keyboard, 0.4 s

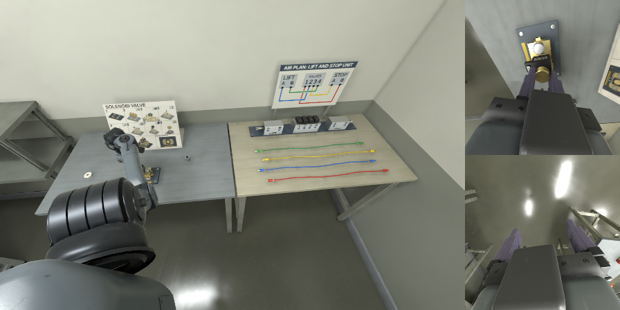R 341 637 -423, 0 100 0, 41 0 -91, 94. L -517 773 545, 0 100 0, 27 0 96, 30. Base. Head 66 52. Camera 899, 0 78 62, 100 0 0

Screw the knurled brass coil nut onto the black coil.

L> f7 x9
